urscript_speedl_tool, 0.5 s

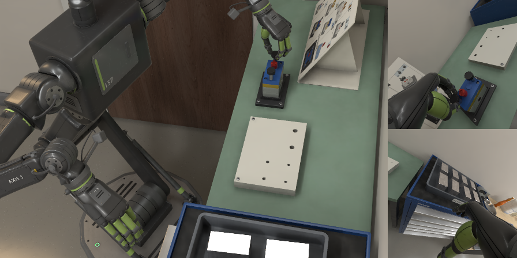R -280 1098 705, 0 100 0, 82 0 -57, 96, tips 15 -12 123, 21 106 124, 4 106 125, -13 107 122, -28 104 102. L 139 1172 1343, 1 100 1, -76 0 65, 16, tips 16 -31 124, 24 -63 125, 6 -63 125, -10 -43 56, -22 -42 51. Base. Camera 1302, -7 74 66, 100 10 0

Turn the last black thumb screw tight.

speedl(in_tool([0.000, 0.000, 0.000, 0.00, 0.00, 0.00]), a=5) # right
rq_move(0) # right
set_thumb([0.000, 0.000, 0.000]) # right
set_index([0.000, 0.000, 0.000]) # right
set_middle([0.000, 0.000, 0.000]) # right
set_ring([0.000, 0.000, 0.000]) # right
set_little([0.000, 0.000, 0.000]) # right
speedl(in_tool([-0.001, 0.000, -0.001, 0.00, 0.01, 0.39]), a=5) # left
rq_move(250) # left
set_thumb([-0.003, 0.010, 0.006]) # left
set_index([0.002, -0.006, 0.002]) # left
set_middle([0.001, -0.004, 0.004]) # left
set_ring([0.000, 0.000, 0.000]) # left
set_little([0.000, 0.000, 0.000]) # left
set_base([0.000, 0.000, 0.000])
